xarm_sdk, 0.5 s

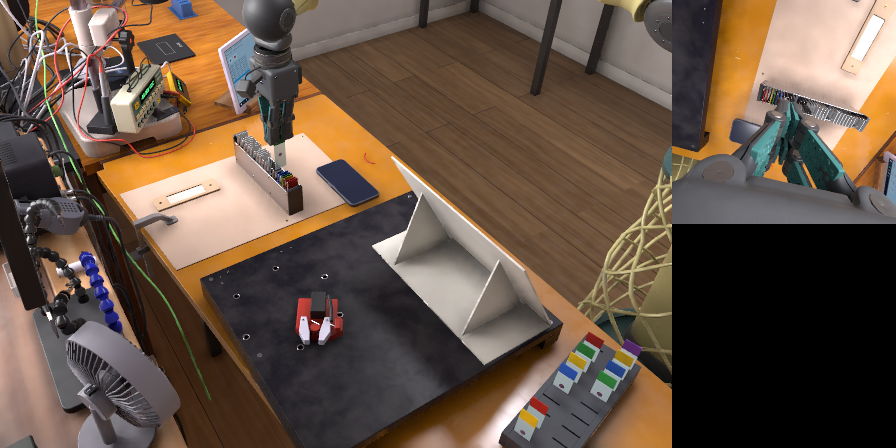R 631 -649 169, 0 0 -100, -5 -100 0, 0. Base. Camera 1157 195 824, -46 -59 -67, -78 62 -1
arm.set_servo_cartesian([631.4, -649.1, 168.7, 179.8, -0.1, -3.0])
arm.set_gripper_position(1)
base.move(0.0, 0.0, 0.0)

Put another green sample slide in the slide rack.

arm.set_servo_cartesian([632.0, -652.2, 164.8, 180.0, -0.1, -3.0])
arm.set_gripper_position(0)
base.move(0.1, 0.1, 0.0)
